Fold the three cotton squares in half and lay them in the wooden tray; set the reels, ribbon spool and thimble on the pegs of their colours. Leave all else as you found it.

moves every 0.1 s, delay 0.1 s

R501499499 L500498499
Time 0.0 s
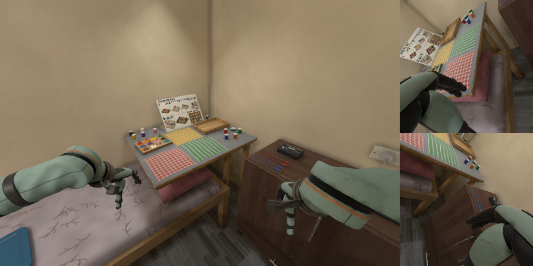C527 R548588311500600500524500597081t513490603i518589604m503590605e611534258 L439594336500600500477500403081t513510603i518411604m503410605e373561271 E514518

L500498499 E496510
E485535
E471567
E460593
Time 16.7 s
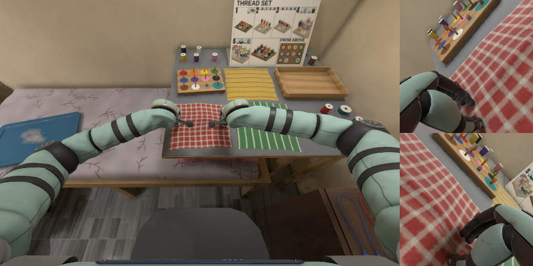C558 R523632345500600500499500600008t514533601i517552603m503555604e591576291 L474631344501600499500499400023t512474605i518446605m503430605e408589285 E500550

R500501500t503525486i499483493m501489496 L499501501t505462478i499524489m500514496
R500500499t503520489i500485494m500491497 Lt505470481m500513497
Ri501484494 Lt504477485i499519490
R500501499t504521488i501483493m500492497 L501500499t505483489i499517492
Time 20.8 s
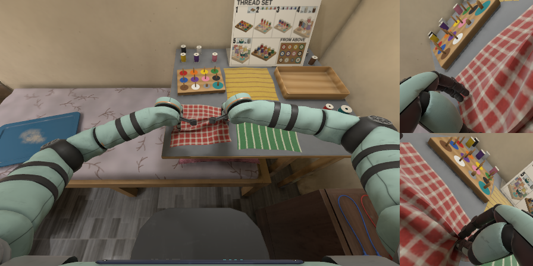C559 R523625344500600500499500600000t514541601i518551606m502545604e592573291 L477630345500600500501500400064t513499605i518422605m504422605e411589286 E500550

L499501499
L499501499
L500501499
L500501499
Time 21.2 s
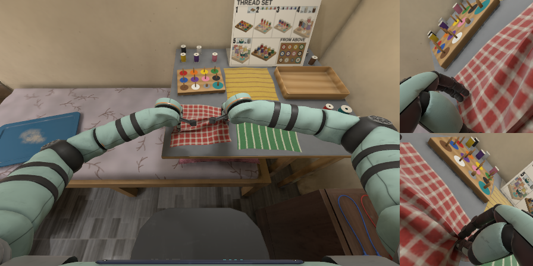C559 R523625344500600500499500600000t514541601i518551606m502545604e592573291 L477631345500600500501500400064t513499605i518422605m504422605e411589285 E500550

L500502499
hold
hold
L500501499
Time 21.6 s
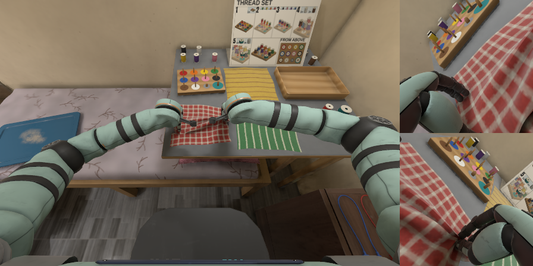C559 R523625344500600500499500600000t514541601i518551606m502545604e592573292 L477631345500600500501500400065t513499605i518422605m503422605e411589285 E500550

Lt500497500i500504500m500504501
Lt500495500i500505500m500505501
hold
L500502499t500495500i500505500m500505500
Lt500495500i500505500
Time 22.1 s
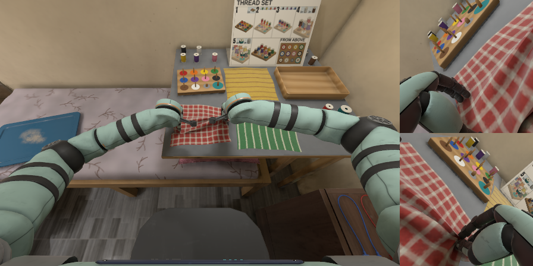C559 R523626344500600500499500600000t514541601i518551606m502545604e592573292 L477631345500600501501501400059t512496604i518428605m503423605e411589286 E500550

L499502498i500505500m500505500
Lt500495500i500505500m501500500
Lt500495500
Lt500495500i500505500
Lt500495500i500501500
Lt500494500i500500499
Lt500498500
Lt501488500i500507500m500505500
Lt502472496i499517499m500511500
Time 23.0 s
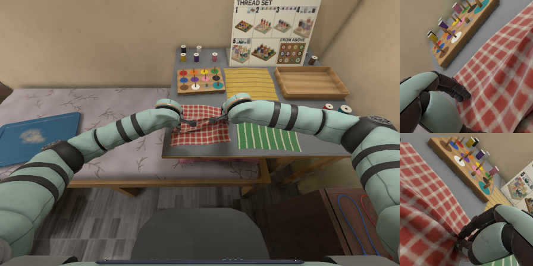C558 R523625344500600500499500600000t514541601i518551606m502545604e592573292 L477631345500600500501500400056t513494604i518430605m504422605e411589286 E500550

Lt503458489i499525495m500516499
Lt504459486i499523493m500517497
L500501499t503473487i500519493m500519497
Lt502485492i500516494m500516497
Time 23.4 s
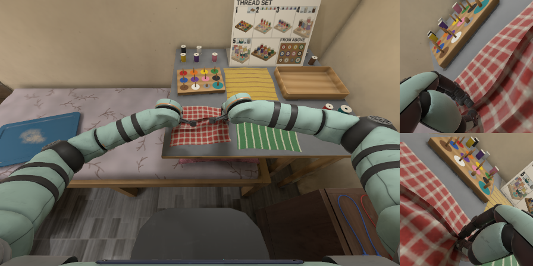C559 R523626344500600500499500600000t514541601i518551606m502545604e592573291 L477632345500600500501500400005t515461598i517450602m503436603e411589285 E500550

L500500498t502485492i500517493m500511498
L500500498t502484492i499519492m500507499
L500501498t502483491i497520491m500506499
Lt503483491i496520491m500505499
